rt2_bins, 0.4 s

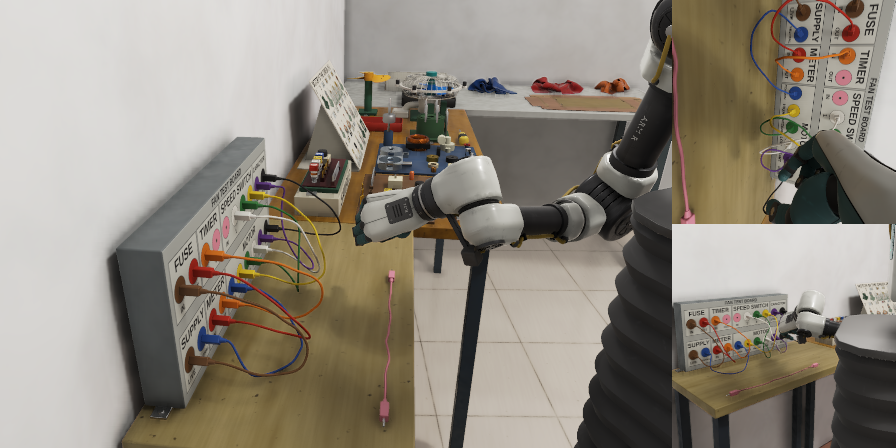R 348 -447 113, -12 -76 -64, 99 -11 -6, 12, tips 16 28 124, 15 66 126, 7 44 74, -10 40 66, -22 39 60. Base. Camera 752 303 532, -37 -83 -42, -91 41 0

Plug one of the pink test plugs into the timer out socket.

0 95 113 98 127 120 73 223 128 128 128 128 128 128 128 128 128 128 128 128 128 128 128 128 128 128
